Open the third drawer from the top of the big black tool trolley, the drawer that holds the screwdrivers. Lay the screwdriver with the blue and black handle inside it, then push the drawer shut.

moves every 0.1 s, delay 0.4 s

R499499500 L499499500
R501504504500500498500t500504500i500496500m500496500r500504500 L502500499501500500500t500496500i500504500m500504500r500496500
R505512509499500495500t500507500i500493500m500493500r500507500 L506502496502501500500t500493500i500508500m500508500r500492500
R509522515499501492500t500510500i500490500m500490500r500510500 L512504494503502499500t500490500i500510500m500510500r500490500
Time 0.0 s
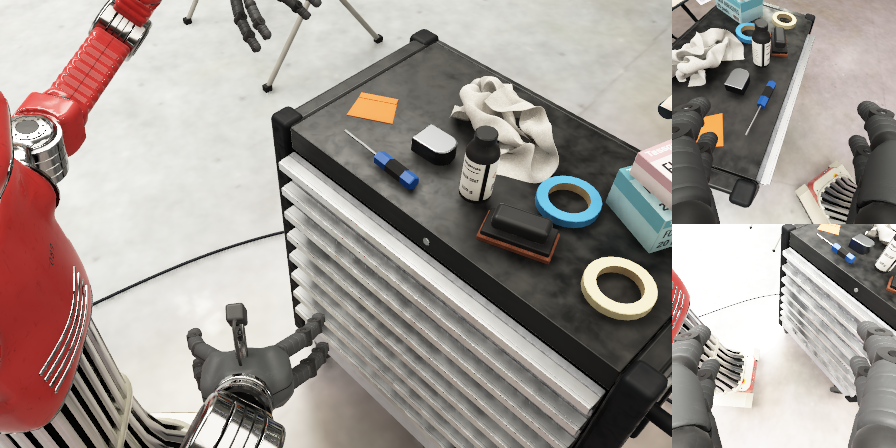C549 R473672349496561579599493510126t518426647i518574647m482574647r482426647e430694266 L472658499565559453449488415126t518574647i518426647m482426647r482574647e383687539

R511530520499501489500t500510500i500490500m500490500r500510500 L516507492504502499500t500489500i500510500m500510500r500490500
R512537523499501487500t500509500i500490500m500490500r500510500 L518509491504503499500t500491500i500510500m500510500r500490500
R513540525498502485500t500507500i500489500m500489500r500511500 L519510490505503499500t500493500i500511500m500511500r500489500
R514541526498502485500t500505500i500489500m500489500r500511500 L519512491505503499500t500495500i500511500m500511500r500489500
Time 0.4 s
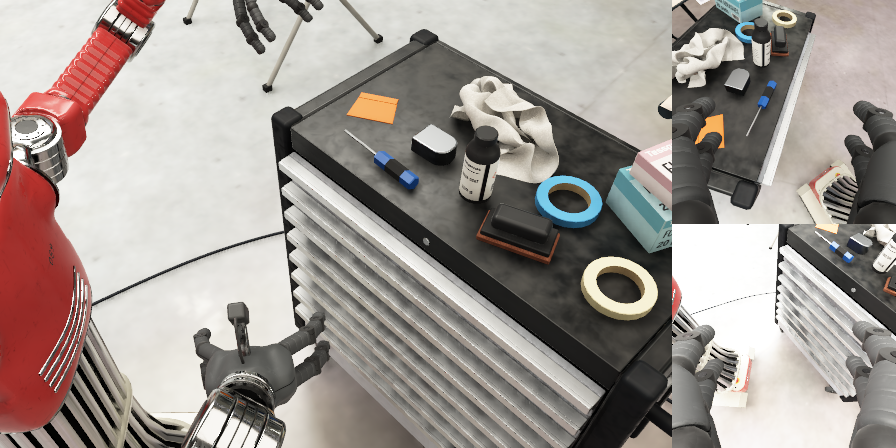C549 R475676352499561579599488510121t518432647i518568647m482568647r482432647e430695267 L474659497565560453448489415121t518569647i518432647m482432647r482568647e385687539

R513541526498501485500t500505500i500489500m500489500r500511500 L518512491505503499500t500495500i500511500m500511500r500489500
R513542526498501485500t500506500i500489500m500489500r500511500 L518513491505503499500t500494500i500511500m500511500r500489500
R513542526499502485500t500507500i500489500m500489500r500511500 L519514491505503499500t500493500i500511500m500511500r500489500
R513542525499502485500t500508500i500489500m500489500r500511500e497522505 L519514492505503499500t500492500i500512500m500512500r500488500
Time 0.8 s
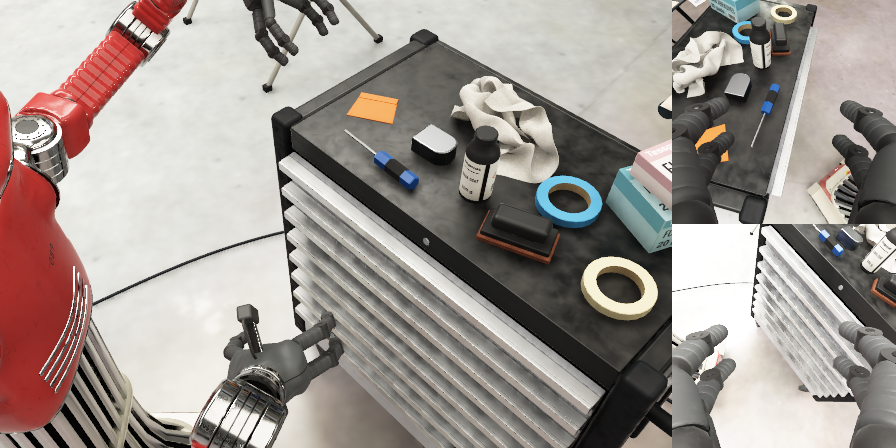C549 R481693362513562577595469509097t518443647i518555647m482555647r482445647e429703267 L482664494563563455445496417097t518557647i518444647m482444647r482556647e392688537

R512543525498501485500t500509500i500489500m500489500r500511500 L518514491506503499500t500491500i500511500m500511500r500489500
R513543526498501485500t500509500i500489500m500489500r500511500 L517515491506503498500t500491500i500505500m500505500r500495500
R514544526498502485500t500509500i500495500m500495500r500505500 L517515492505503498500t500491500i500504500m500504500r500496500
R513543526498502485500t500509500i500495500m500495500r500505500 L517516492505503499500t500491500
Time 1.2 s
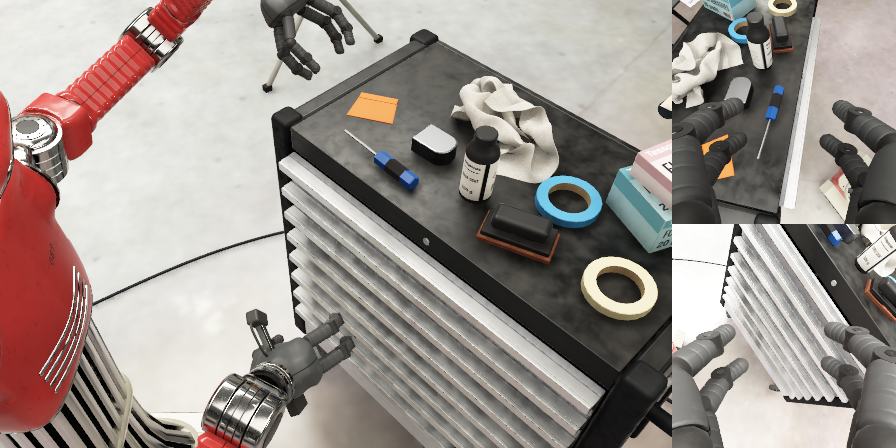C549 R487712374528559576586449508077t518450647i518543647m482543647r482457647e429713269 L491671490562565456441502420077t518550647i518457647m482457647r482543647e399690534

R513542526499502485500t500510500 L516516492505502499500t500495500
R515543526499502485500t500505500 L515517491505503499500t500499500
R515543526498502484500t500501499i500498499m500498499r500502499 L515517492505503499500t500495499i500509499m500509499r500491499
R516542526498502484500t500502500i500500499m500500499r500500499 L515517492505503499500t500498500i500501500m500501500r500499500
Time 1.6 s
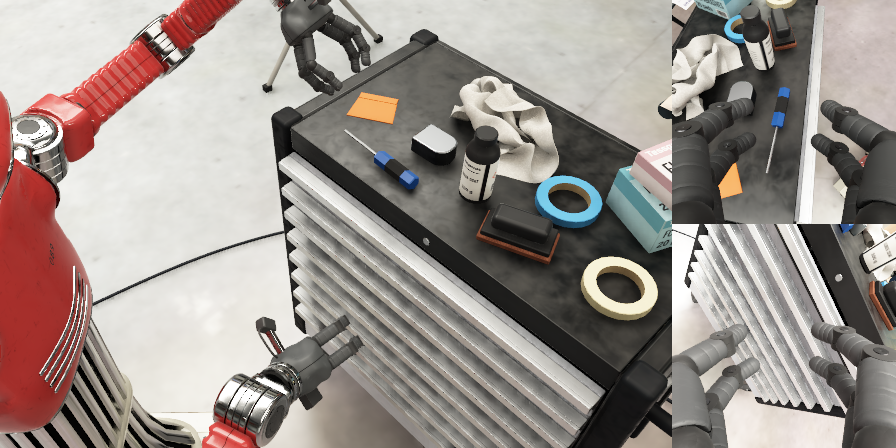C549 R494731385542553574572431508056t518461647i518532647m482532647r482468647e428724274 L499678487561568459437510423058t518539647i518465647m482465647r482535647e405692532

R516542527498502485500 L514518492505503499500t500495499i500505499m500505499r500495499
R518542528498502485500 L514519491506503499500t500501500i500497500m500497500r500503500
R519540528498502485500 L513518492505503499500t500501500i500497500m500497500r500503500
R520539529498502485500 L512519492505503499500
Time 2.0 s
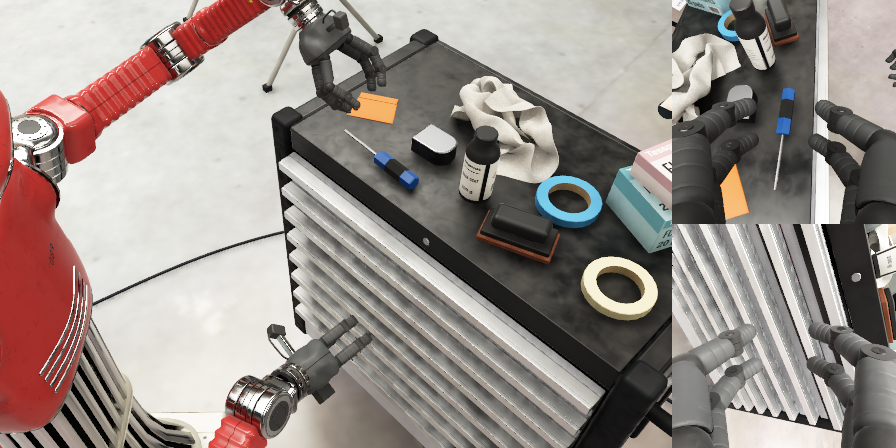C549 R500749397554543572555417508046t518467647i518530647m482530647r482470647e427738284 L506686484560570461434516427048t518534647i518470647m482470647r482530647e410694529

R521537529498503485500 L511519493505503498500
R522534528498503486500 L510518492505503498500
R521528526499502488500 L509517493505502499500
R518521521499501490500 L507513494504502499500
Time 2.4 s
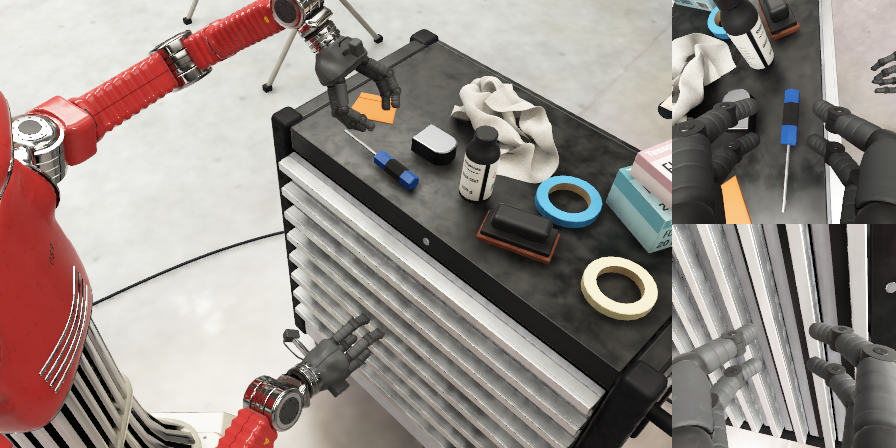C549 R508767409563531571535407509045t518470647i518530646m482530646r482470646e423752299 L512695480558573464430522432049t518533646i518468646m482468646r482532646e414697526

R514514516499501493500 L504509496
R509507509499502496500 L501504498501501500500
L499501499
hold
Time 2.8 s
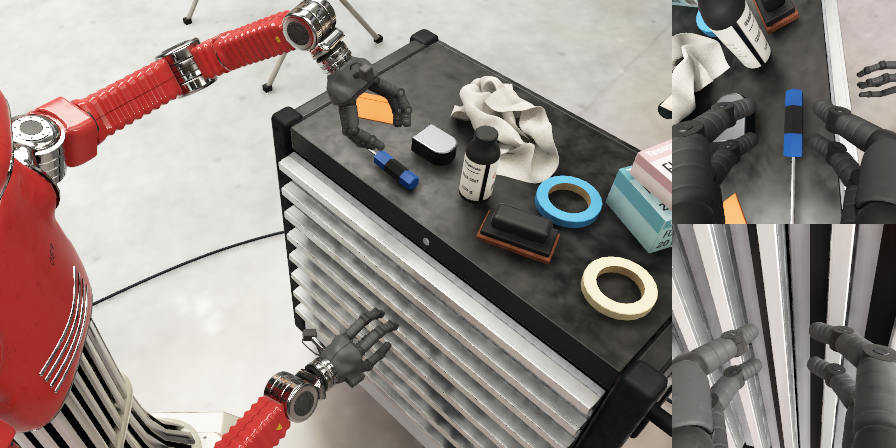C549 R516780421570519569516402510045t518470647i518530646m482530646r482470646e420762318 L517703478558574467428528436050t518533647i518467646m482467646r482533646e417700524

R500498500500500500500
hold
hold
hold
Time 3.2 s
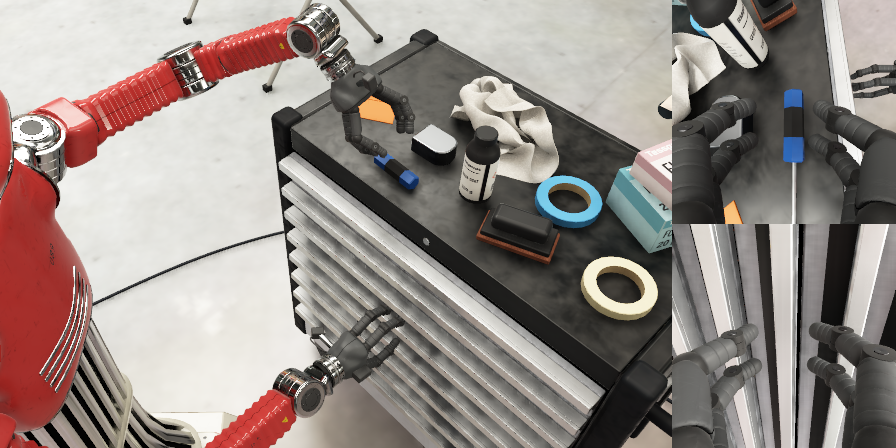C549 R520783425572516568511401511045t518470647i518530646m482530646r482470646e419764328 L518705477558575468427529438050t518533647i518467646m482467646r482533646e418701523

L499498500
R499497500 L499497500
L498496500
hold
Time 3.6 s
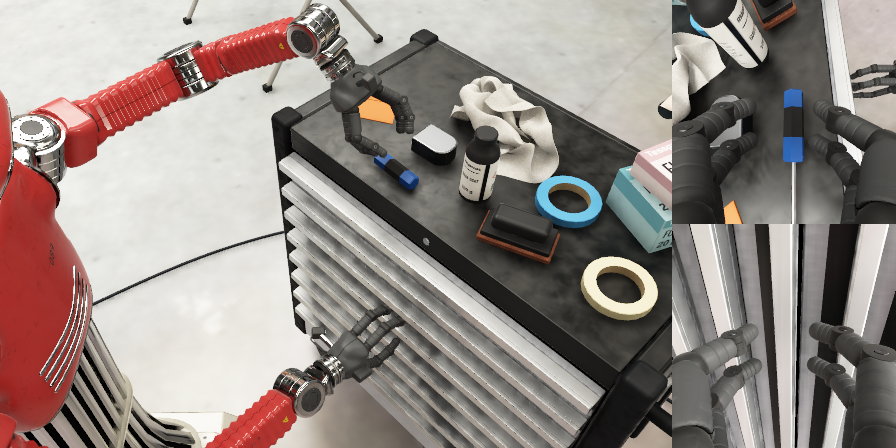C549 R520783425572516568511401511045t518470647i518530646m482530646r482470646e419763328 L518705477558575468427529438050t518533647i518467646m482467646r482533646e417701523

R499498499 L499498500
hold
R500499501t500503499i500499500m500499500r500501500 L500500499t500498500i500502500m500502500r500498500
R504501505501500499500t500502499 L502505497t500499500i500501500m500501500r500499500
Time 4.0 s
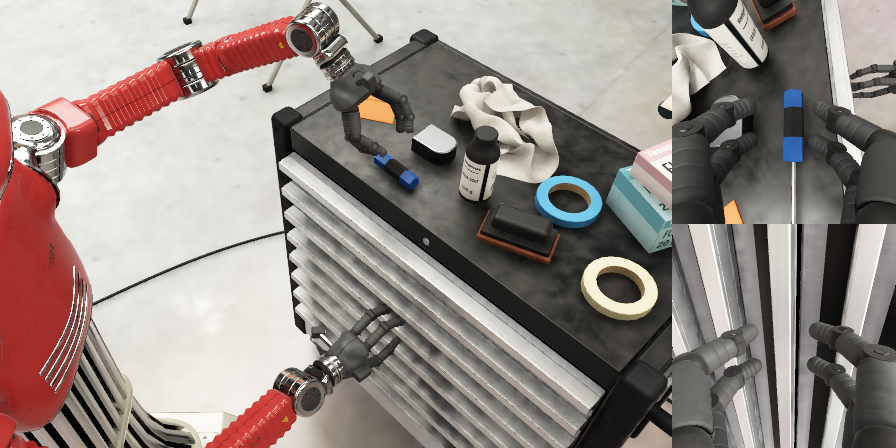C549 R520783425572516568511401511045t518470647i518530646m482530646r482470646e419763328 L518705477558575468427529438050t518533647i518467646m482467646r482533646e417700523

R509502509502500497500t500505499i500494499m500494499r500506499 L504512495500499500500t500495499i500507499m500507499r500493499
R515504513503500496500t500501500i500499500m500499500r500501500 L507519493t500499500i500501500m500501500r500499500
R517503515504500496500 L507522493t500499500i500502500m500502500r500498500
R515502515503500497500t500505499i500493499m500493499r500507499 L505521494t500494500i500508499m500508499r500492499
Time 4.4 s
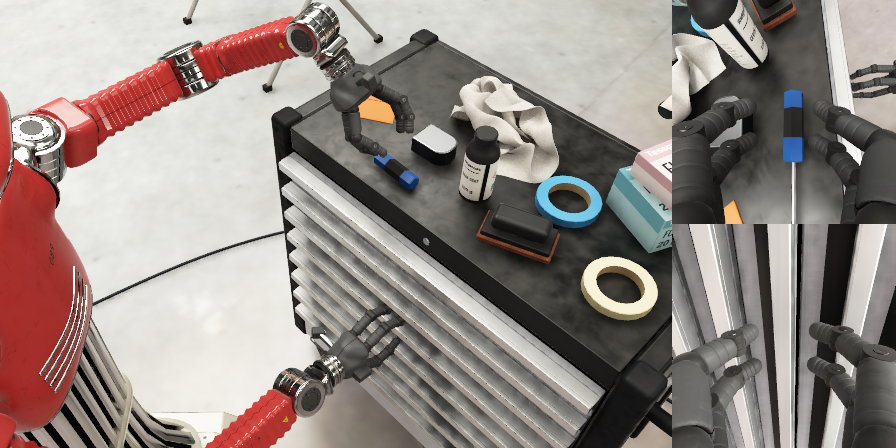C549 R520783425572516568511401511043t518471647i518530646m482530646r482470646e419763328 L518705477558575468427529438049t518532647i518468647m482468647r482532647e418700523

R512500512502500498500t500500501i500500501m500500501r500500501 L503517496t500499500i500501500m500501500r500499500
R508499508t500503501i500497501m500497501r500503501 L501512497t500497500i500503500m500503500r500497500
R505499505t500505501i500496501m500496501r500504501 L499508499t500496501i500504501m500504501r500496501
R502498503t500509500i500491500m500491500r500509500 L499503500t500491501i500508501m500508501r500492501
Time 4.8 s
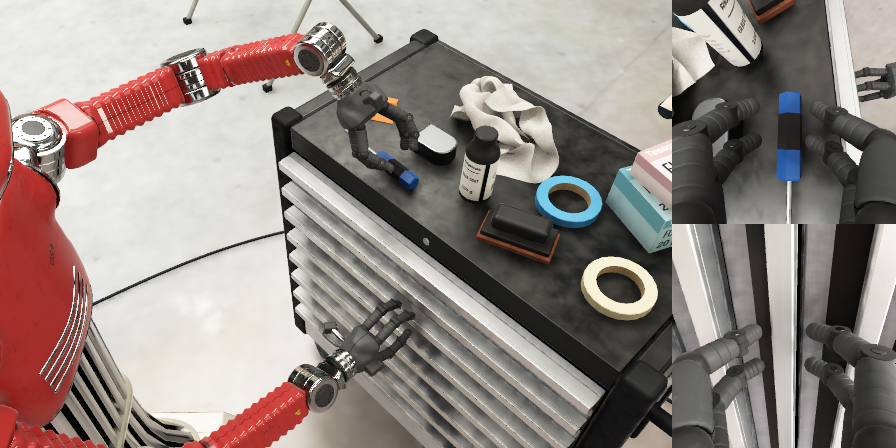C549 R526785431572508569506400506039t518473646i518528646m482528646r482472646e422761338 L521714474558575468428529437044t518530646i518471646m482471646r482529646e418704522

R501498501t500511500i500489500m500489500r500511500 Lt500489500i500511500m500511500r500490500
Rt500506500i500495500m500495500r500505500 Lt500497499i500504499m500504499r500497499
Rt500505500i500495500m500495500r500505500 Lt500494498i500509497m500510497r500491497
Rt500504499i500496499m500496499r500503499 Lt500492496i500513494m500516493r500485494
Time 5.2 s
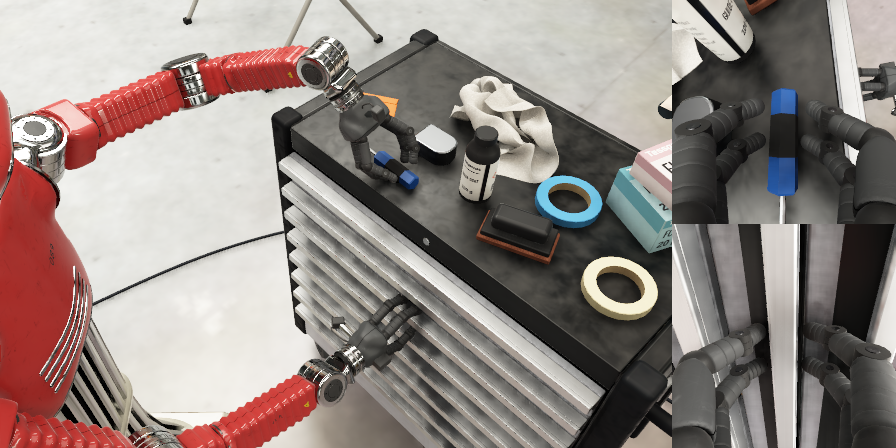C549 R529785435572507569505400505029t518478647i518523647m482523647r482477647e425758345 L522719473558575468428529437033t518525647i518476647m482476647r482524646e418706522

Rt500508496i500489496m500489496r500510496 Lt500489496i500515494m500519493r500482494
Rt500513494i500482492m500482492r500515493 Lt500493497i500510496m500518493r500483494
R499499499t500514494i500480492m500480492r500516493 L499498500
R496499497i500481492r500514494 L498493500
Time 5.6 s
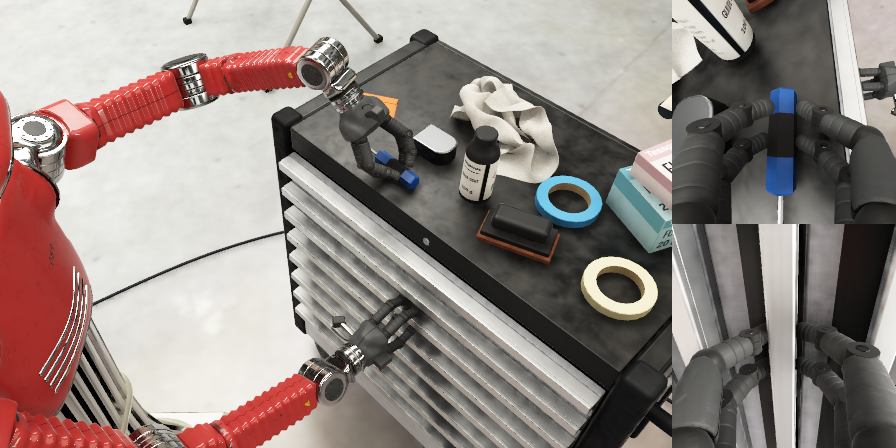C549 R530785435572507569505400505016t518485647i518517647m482517647r482485647e425758346 L522719473558575468428529437016t518517646i518485645m482480647r482519646e418706522

R492499493i500482493m500482493 L497486498t500505502i500493503m500509497r500492498
R485499487 L494476494t500508503i500489504m500504499r500497499
R478500481t500513494 L489470488t500506502i500492503m500507498r500494498
R472499475 L482469480499499501500t500498499i500503499m500514495r500486495
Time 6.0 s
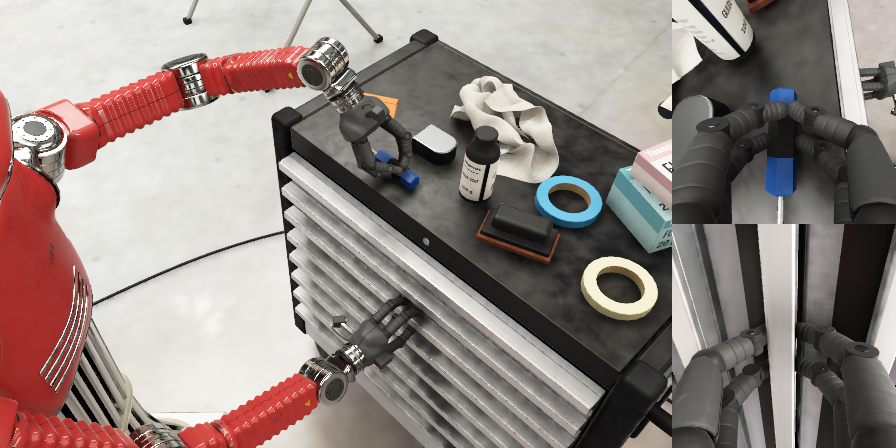C549 R530785435572506569505400504013t518486647i518515646m482515646r482488645e425757346 L522719473558575468428529437000t518509643i518496641m482481646r482518646e418706522

R469499472 L477472473497499503500t500492497i500510496m500518493r500482493
R466499470 L473478469496500505500i500510496
R464500468 L470483466495500506500t500496498
R463500467 L469489465495499506500i500502499
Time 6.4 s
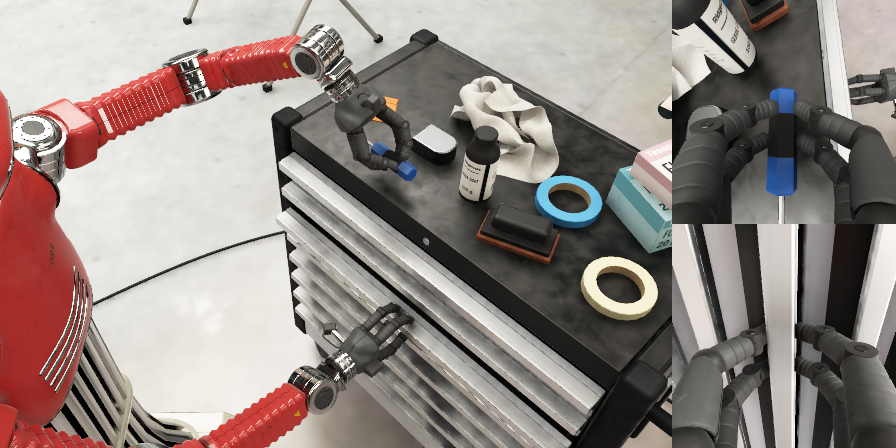C549 R524785429572506569504400505013t518486647i518515646m482515646r482488645e421762339 L519710470558575468428529437012t518516645i518487644m482480646r482519646e419703522

R463500467 L469493465495499506500t500502501i500498501m500514495r500487496
R463500467 L470497465494499507500t500508503i500489504m500504499r500497499
R463500467 L470501465494499507500t500506502i500492503m500507498r500494498
R466499470 L471506465494500506500t500500499i500500499m500514495r500487495
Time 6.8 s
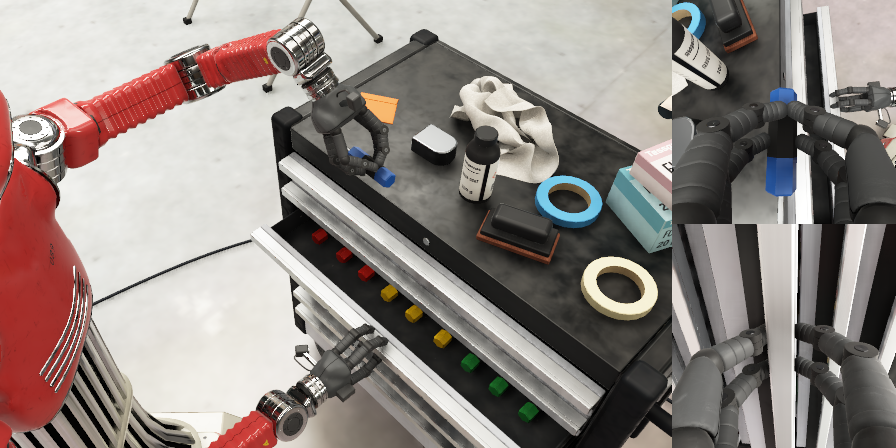C549 R510785416572506569504400505013t518486646i518515646m482515646r482488645e409769323 L508702456553577464427519434000t518509643i518495641m482481646r482518646e422700520

R469500473 L471511465495500506500t500493497i500509496m500518493r500482493
R475500478 L474515470495500506500
R480499483 L478516476496500504500t500496499r500483494
R486499488 L485516483497500503500t500499500
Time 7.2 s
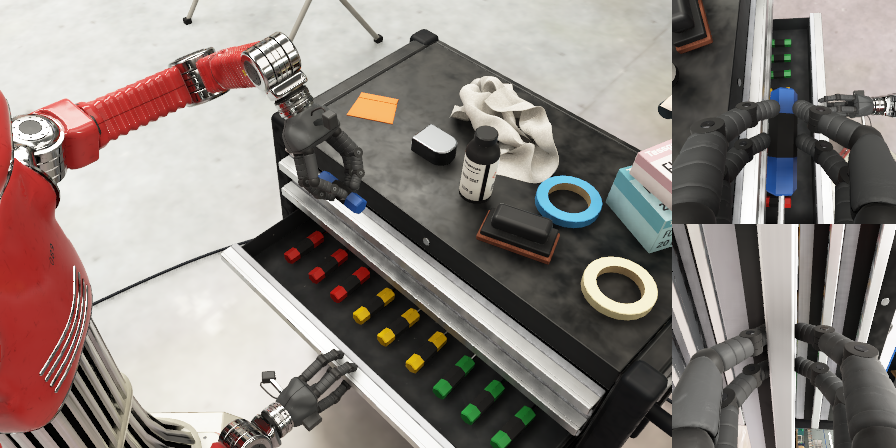C549 R496785402572506569504400505013t518486646i518515646m482515646r482488645e395772308 L495702440547578458427507432011t518515645i518488644m482481646r482519646e424700518

R490500492 L490513489499500502500t500502501i500498501m500514495r500487496e499504500
R495500496r500512495 L495507494t500508503i500489505m500504499r500497500
Lt500506503i500492504m500507498r500494499
L499499500t500499500i500501500m500514495r500487495
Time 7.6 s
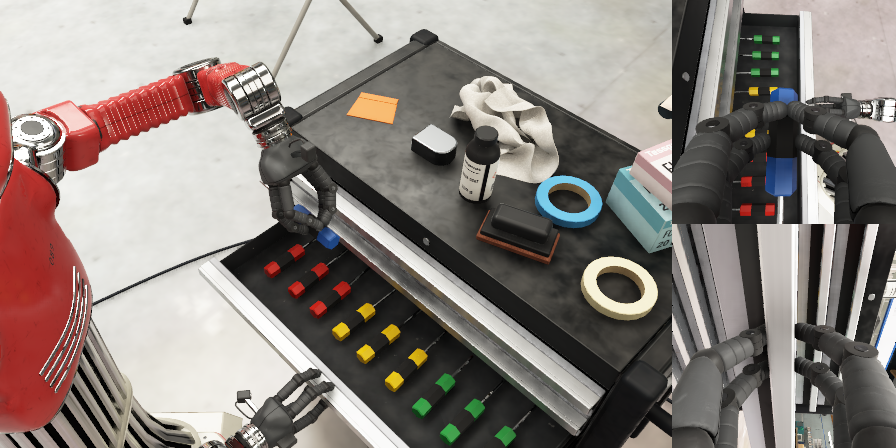C549 R486785393572506569504400505013t518486646i518515646m482515646r482488645e384771298 L485709427542578453427497431000t518509642i518495641m482481646r482518646e426704516

Lt500493497i500510495m500518493r500482493
hold
Li500505497
hold
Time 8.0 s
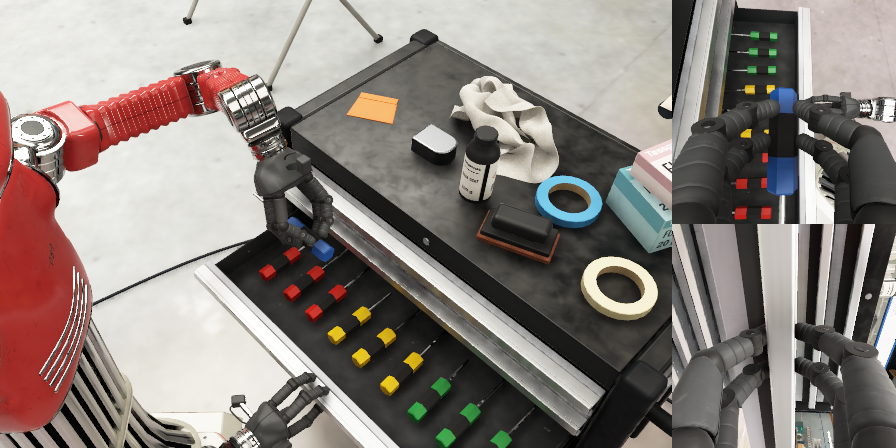C549 R485785392572506569504400504013t518486646i518515646m482515646r482488645e382771296 L484712425541578453427496431011t518515645i518488645m482481646r482519646e426706516

Lt500503501i500496502m500511496r500489496
Lt500508503i500489505m500504499r500497499
Lt500506503i500491504m500506498r500495499
Lt500499500i500501500m500513495r500488496
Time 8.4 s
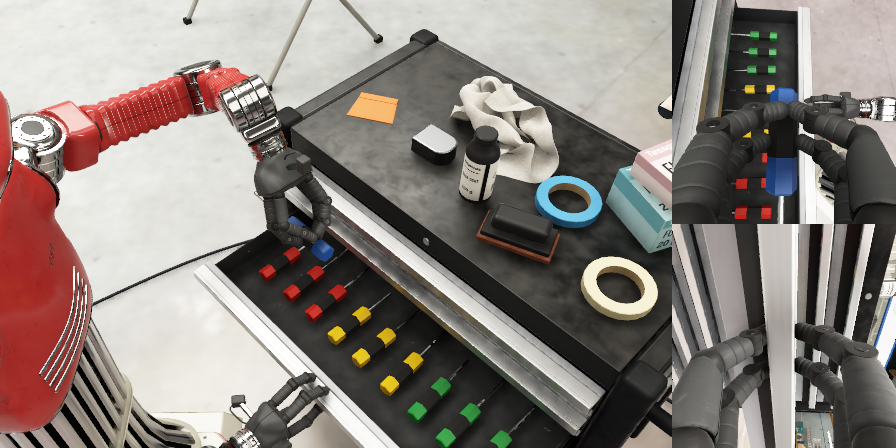C549 R485785392572506569504400504013t518486646i518515646m482515646r482488645e382771296 L484712425541578453427496431000t518509643i518496641m482481646r482518646e425706516

Lt500492497i500510495m500518493r500482493
Lt500493497
Li500506497
Li500502499
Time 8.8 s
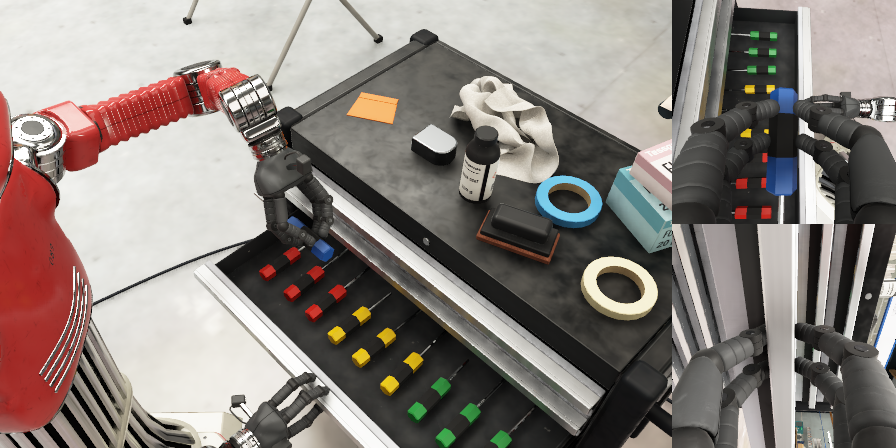C549 R485785392572506569504400504013t518486646i518515646m482515646r482488645e382771296 L484712425541578453427496431011t518515645i518488645m482481646r482519646e425706516

hold
Lt500506502i500492503m500507498r500494498
L499505501499500500500t500508503i500489504m500504499r500497499
L498516501499500501500t500505502i500493503m500507498r500494498
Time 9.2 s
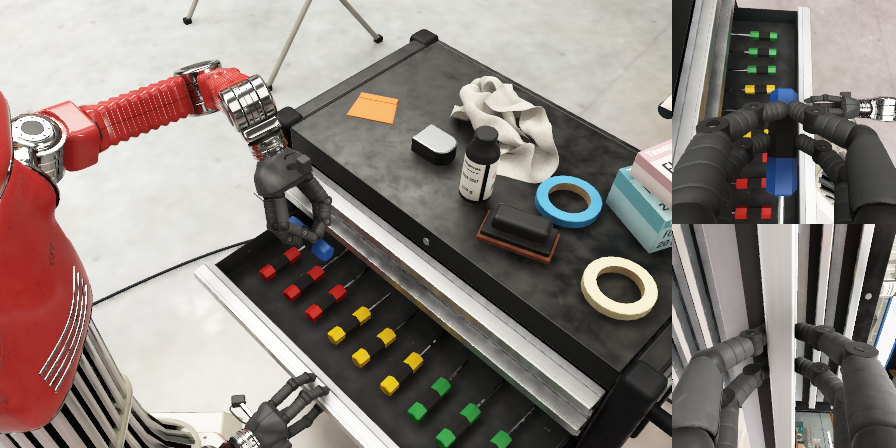C549 R485785392572506569504400504013t518486646i518515646m482515646r482488645e382771296 L484712425541578453427496431000t518509643i518496641m482481646r482518646e425706516

L498528502499500501500t500497499i500504499m500515495r500486496
R499499499 L498537502499500502500t500492497i500511496m500518493r500482494
L498544502498500502500
L498548501498500502500i500505497
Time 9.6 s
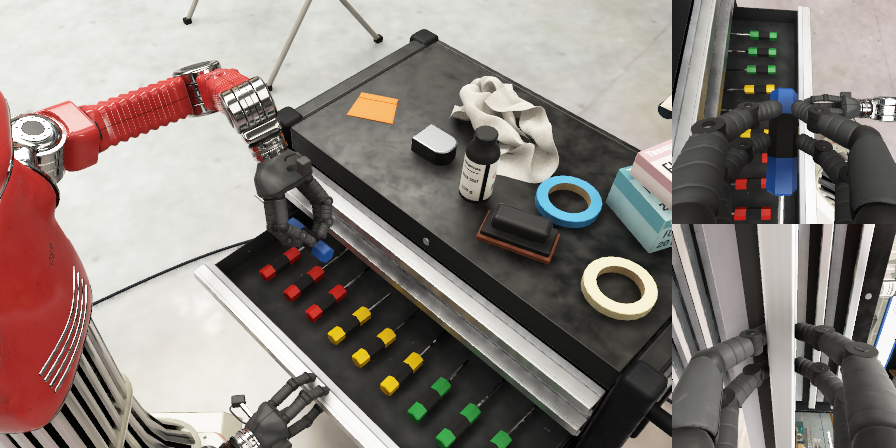C549 R485785392572506569504400504013t518486646i518515646m482515646r482488645e382771296 L484714425540578452427495431011t518515645i518488644m482480646r482519646e425706516

L498550501498500503500t500499499i500502499
L499551502497500503500t500506502i500492503m500507498r500494498
L499553502497500502500t500508503i500489504m500504499r500497499
L499552501498500502500t500505502i500493503m500507498r500494498
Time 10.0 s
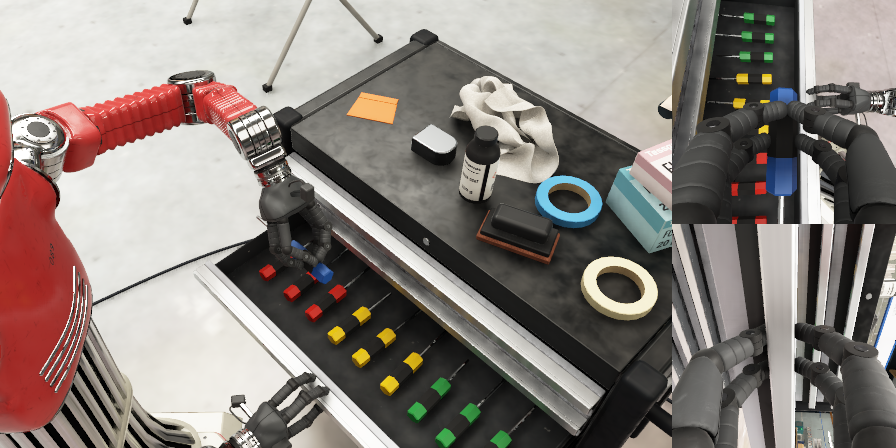C549 R484785392572506569504400504013t518486646i518515646m482515646r482488645e382771296 L483732426538578450428492432000t518509643i518496641m482481646r482518646e419714519

L499550500t500497499i500504499m500515495r500486495
L499552500t500492497i500511496m500518493r500482494
Ri500482492m500482492r500511496 L499548501r500483493
L499542500i500505497
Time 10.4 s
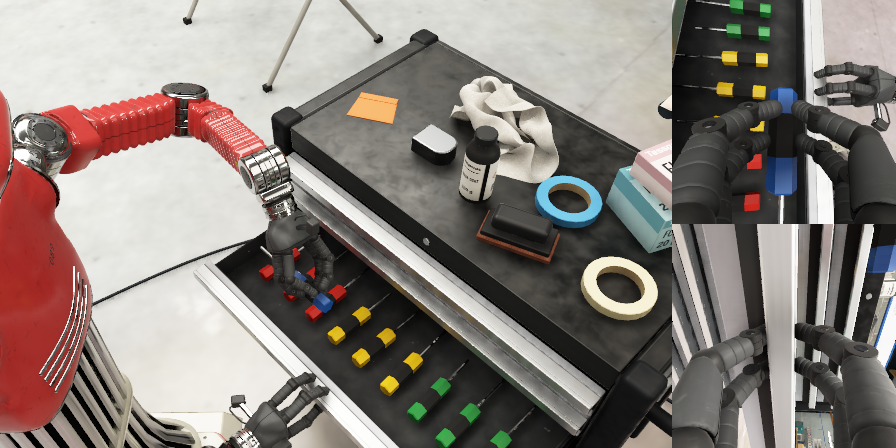C549 R484785392572506569504400504013t518486646i518515646m482515646r482488645e382771296 L482755427535577447428486432011t518515645i518488644m482480647r482519646e412723520

L499534500i500502499
L499526500t500506502i500492503m500507497r500494498
L499518500t500508503i500489504m500504499r500497500
L499511500t500505501i500493502m500507497r500494498
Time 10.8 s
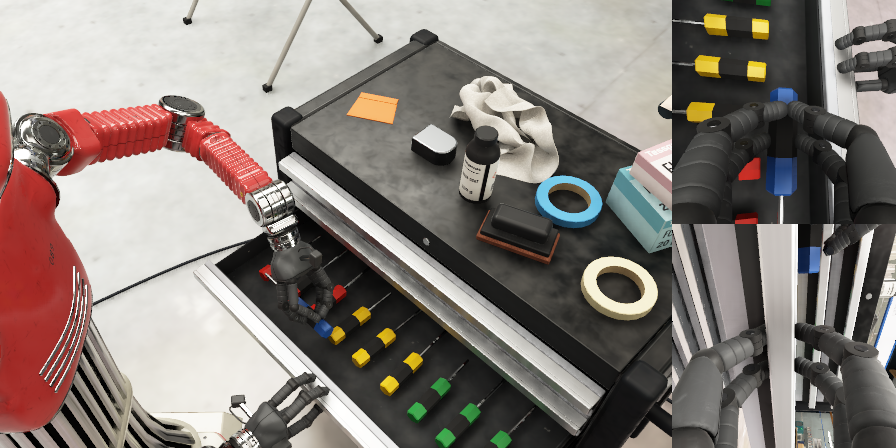C549 R484785392572506569504400504013t518486646i518515646m482515646r482488645e382771296 L482776427534577447428485432000t518509643i518496642m482481646r482518646e407731519

L499507500t500497499i500504498m500515495r500486495
L500504500t500492497i500511495m500518493r500482493
Lt500495498i500507497m500515494r500485494
L500499500t500504501i500495502m500507498r500494498
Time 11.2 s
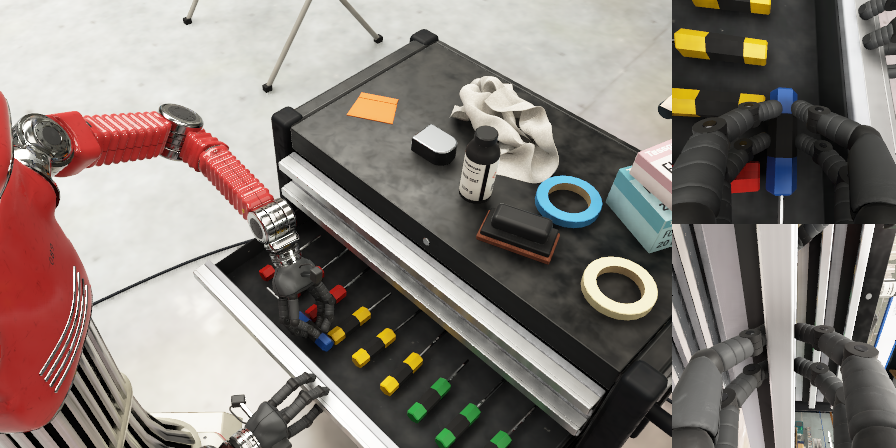C549 R484785392572506569504400504013t518486646i518515646m482515646r482488646e382771296 L482787427534577447428485432010t518515645i518489644m482480646r482519646e405736517

Lt500513503i500484505m500498500r500503500
Lt500513504i500482506m500495501r500506501
L499499500t500509502i500487503m500495500
Lt500504501m500496500r500504500
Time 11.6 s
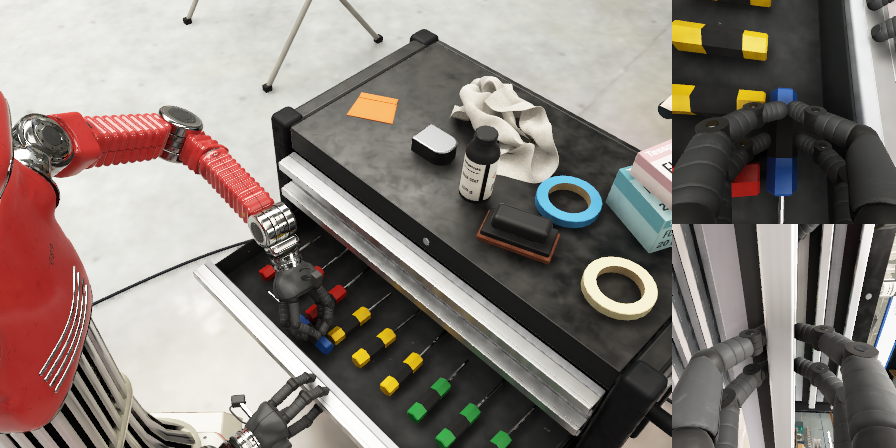C549 R485785392572506569504400504013t518486646i518515646m482514646r482488646e382771296 L482789427534577447428485432000t518510643i518495641m482481646r482518646e405737517

Lm500498500r500502500
hold
hold
L500493500m500501500
